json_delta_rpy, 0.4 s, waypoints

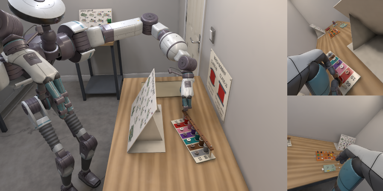R 637 -292 1269, 0 0 -100, 100 0 0, 119, tips 21 -14 152, 30 130 154, 6 130 155. L 720 386 892, 4 -5 -100, -62 78 -6, 7, tips 24 -39 133, 26 -78 135, 9 -55 91. Base. Camera 1231 -547 1643, -56 64 -53, 77 64 -4

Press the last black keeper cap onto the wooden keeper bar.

{"right": {"position": {"x": -0.1, "y": 0.1, "z": -0.1}, "rotation": {"roll": -0.3, "pitch": 0.1, "yaw": 0.0}, "index": {"index_x": 0.0, "index_y": -0.1, "index_z": 0.0}, "middle": {"middle_x": 0.0, "middle_y": -0.1, "middle_z": 0.0}}, "left": {"position": {"x": -54.6, "y": 46.1, "z": 16.4}, "rotation": {"roll": 0.0, "pitch": -0.1, "yaw": 0.1}, "thumb": {"thumb_x": 0.2, "thumb_y": 0.2, "thumb_z": 0.0}, "index": {"index_x": -0.3, "index_y": -0.2, "index_z": 0.7}, "middle": {"middle_x": 0.0, "middle_y": 0.5, "middle_z": 2.1}}, "base": {"forward": 0.1, "left": 0.0, "turn_left": 0.0}}
